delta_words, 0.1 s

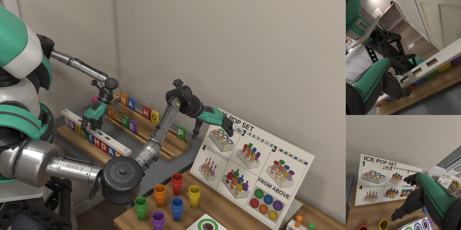R 147 684 956, 10 99 14, 97 -12 20, 96, tips 15 -12 123, 21 106 124, 4 106 125, -13 107 122, -28 104 102. L -329 879 1235, -2 100 -1, 67 3 75, 49, tips 14 -15 124, 24 -79 125, 6 -79 126, -10 -40 63, -21 -39 59. Base. Camera 993, 1 54 84, 100 -2 0

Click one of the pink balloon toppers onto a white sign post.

R right 0 L up 15 away 1 open 3t501502500i500498500m500498500r500500501l500500501 B500500500
